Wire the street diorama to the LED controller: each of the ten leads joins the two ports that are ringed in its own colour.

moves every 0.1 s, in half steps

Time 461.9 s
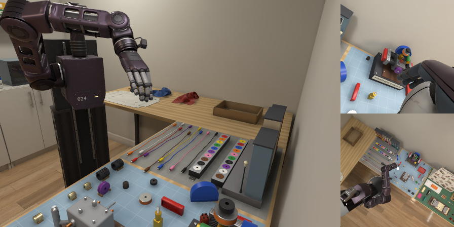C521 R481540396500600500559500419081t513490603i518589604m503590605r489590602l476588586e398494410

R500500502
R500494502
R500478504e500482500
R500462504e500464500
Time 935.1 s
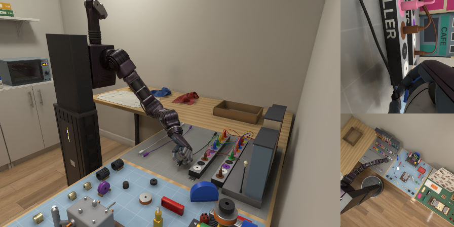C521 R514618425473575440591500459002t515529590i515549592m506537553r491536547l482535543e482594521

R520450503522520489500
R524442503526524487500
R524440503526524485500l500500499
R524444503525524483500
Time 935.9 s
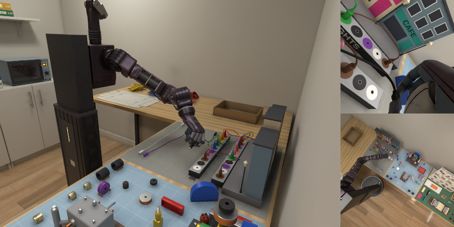C521 R525598427481596479573500431002t515529590i515549592m506537553r491536547l482535542e501571513

R530470505521524477500e530436493
R532474505521522475500e524442491
R532480505519522475500
R532484505517524475500
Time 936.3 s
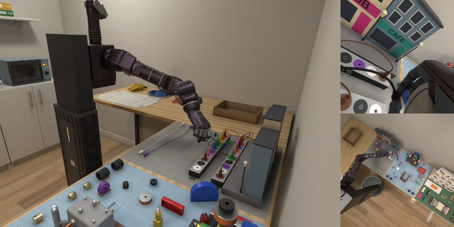C521 R533593428496600496560499420002t515529590i515549592m506537553r491536547l482535542e507559512

R532486505517524475500
R534488505515524474500
R534490507513522472500
R534490507513522472500
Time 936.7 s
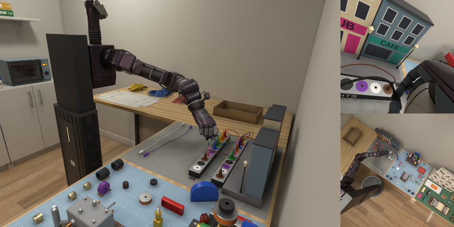C521 R540591429513599505546499411002t515529590i515549591m506537553r491536547l482535542e508554511

R532490507513524470500
R532494507509524470500
R532498507509522470500
R532502507507522470500
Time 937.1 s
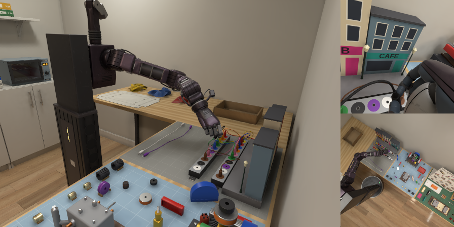C521 R549590430537592510528498404002t515529590i515549591m506537553r491536547l482535542e509552513

R532506507507524470500
R530512507505524470500
R530522505505524470500e496518512
R528536505503522470500
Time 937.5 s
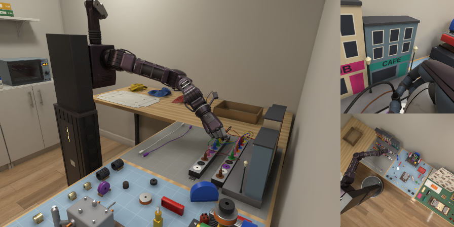C521 R557592431558581505511498401002t515529590i515549591m506537553r491536547l482535542e509553516

R528548503501522470500
R526558503499520474500
R522562503499516480500t500509496i501492496
R512554500498510488500t501511495i502490495
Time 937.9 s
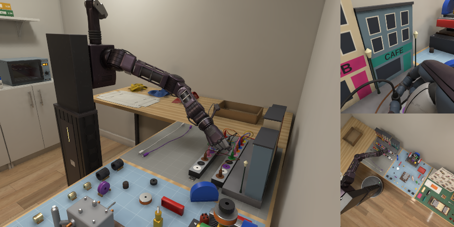C521 R562602431571570497498498400002t515529590i515549591m506537553r491536547l482535542e507560517

R506544500t500508496i501492496
R502530502
R502520502500500500500
hold
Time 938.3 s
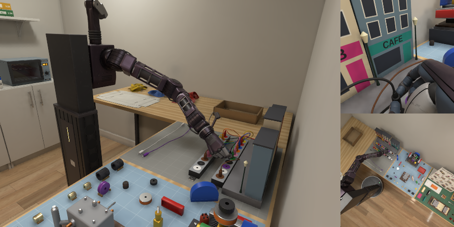C521 R564611431574567494494498400002t514529590i515549592m506537553r491536547l482535542e505565515

hold
hold
R498498502
hold
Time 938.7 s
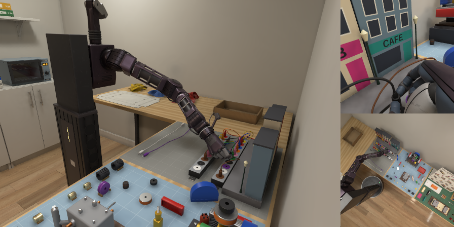C521 R564612431574567494494498400002t514529590i515549592m506537553r491536547l482535542e505565515

hold
hold
hold
hold
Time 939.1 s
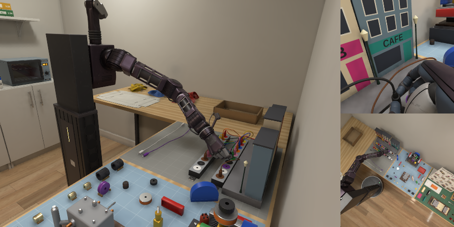C521 R564612431574567494494498400002t514529590i515549592m506537553r491536547l482535542e505565515

R498502502
R498506504
R500506504
R500504504
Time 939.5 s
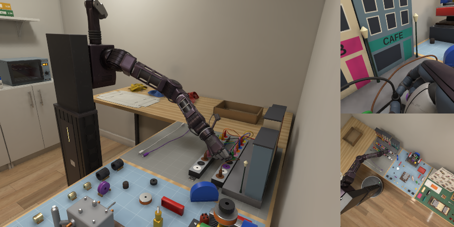C521 R565613431574567494494498400002t514529590i515549592m506537553r491536547l482535542e504566515

R498502502
hold
hold
hold
hold
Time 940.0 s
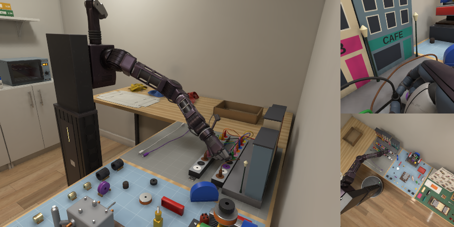C521 R565613431574567494494498400002t514529590i515549592m506537553r491536547l482535542e504566515

R498500502
R498502502
R500502502
R500502502t501507497i501493496
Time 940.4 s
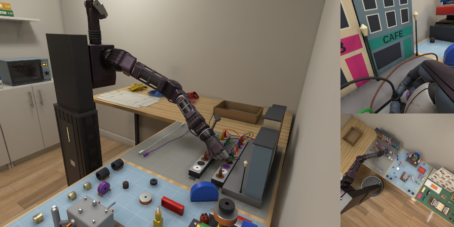C521 R565614431574567494494498400002t514529590i515549592m506537553r491536547l482535542e504566514

R498504502
R498504504
hold
Rt501509496i502491495
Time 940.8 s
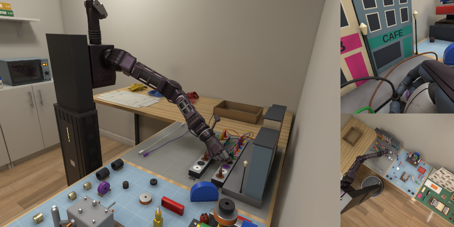C521 R564614431574567494494498400002t514529590i515549592m506537553r491536547l482535542e504566514

Rt501510495i502490494
Rt502512494i503488493
Rt502515492i503486491
R500504502t502516491i503485490
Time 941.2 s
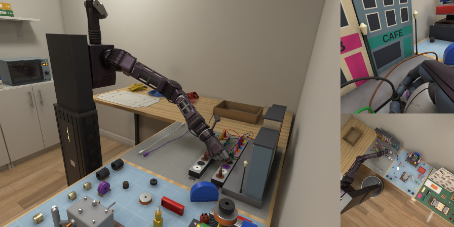C521 R565614431574567494494498400002t514529590i515549592m506537553r491536547l482535542e504566514

R500506502
R500506502
R500506502
R500506502
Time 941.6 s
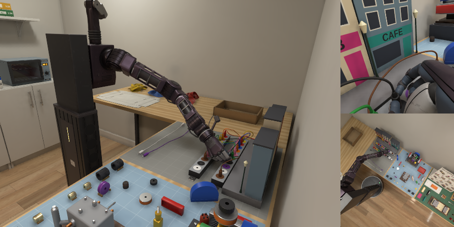C521 R564615431574567494494498400002t514529590i516549592m506537553r491536547l482535542e503567514

hold
hold
R500502502t501508497i501492496
R500500502t499500500i500499500
R500498502502498506500t500498500i500502500
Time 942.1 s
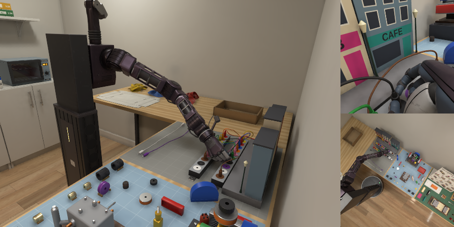C521 R564615431574567494494498400002t515529590i517549592m506537553r491536547l482535542e504567514

R500496502502498512500t500496500i500504500
R500492500501498522500
R500488500501496532500i500502500
R498486502503494536500i499501500m500499504r500500501l501498502
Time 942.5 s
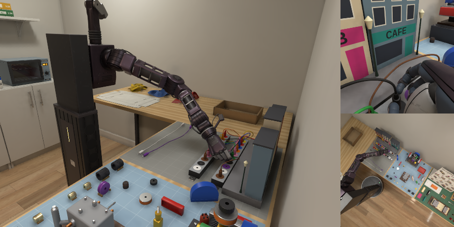C521 R565614431562578497496498400007t515526590i517553592m506537553r491536547l482535542e507557511

R498488502503492538500i498501500m500500505r500498505l500499504e509454470
R498488500501492538500m500500505r500499504l500499503e499488478
R498488498499494540500m500500505l500499505
R498488500499494538500m500500504r500500502
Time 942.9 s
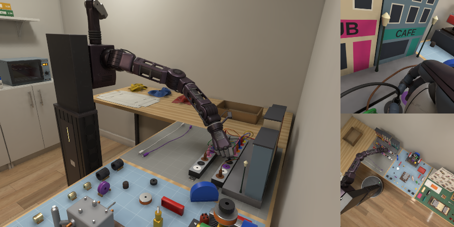C521 R564613431542591500502500400008t515525590i515554592m506537558r491534551l482533546e508552507

R496490500499496536500
R496492500499496528500r500500502
R496494500499498520500m500500501r500500502l501500501
hold
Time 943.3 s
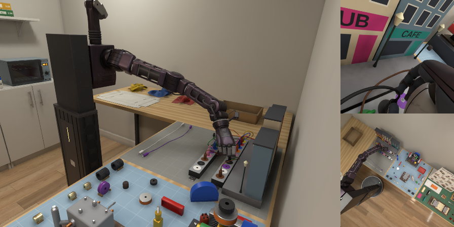C521 R564611431520598501504500400008t515525590i515554592m506537562r491534553l482532549e506553500

R496496504
Rr500500501
hold
hold
Rr500499501
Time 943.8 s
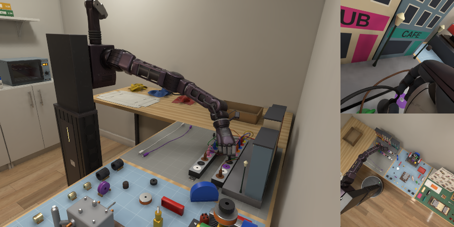C521 R563611431517598501505500400008t515525590i515554592m506537562r491534555l482532550e506553500

R496498502
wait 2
R498498504t500504500i500495500
R500498506
R500498506t500504500i501495500
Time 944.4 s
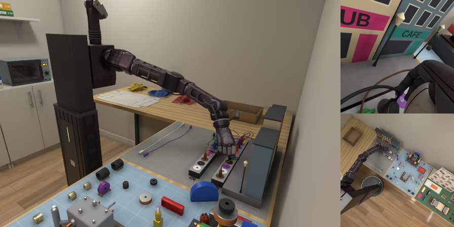C521 R564611431518598501505500400004t515528590i515551592m506537562r491533556l482532550e506553500

Ri501495500
Rt500502500i501495500
Rt500502500i500495500
Rt500503500i500498500
